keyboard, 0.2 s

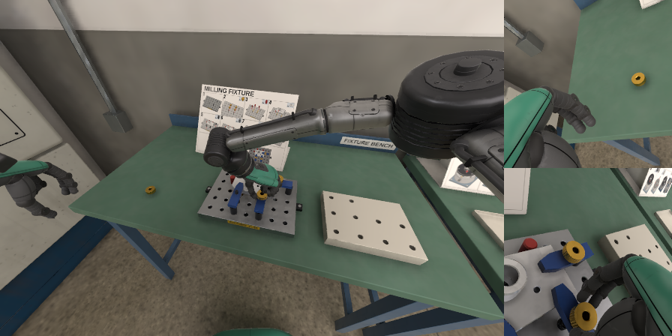R 30 384 330, 1 100 0, 95 -1 31, 28, tips 15 24 124, 24 67 126, 6 69 125, -10 43 56, -22 41 51. L -430 303 236, 0 100 0, 20 0 -98, 50, tips 15 -15 125, 23 -79 126, 6 -79 125, -10 -40 66, -21 -39 60. Base. Head -2 35. Camera 473, 0 66 75, 100 0 0

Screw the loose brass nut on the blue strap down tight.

R> d1 f1 s1 q23 j1 z8 thumb 0 -5 0 index 0 5 0 middle 0 5 0 little 0 -1 2 L> x1
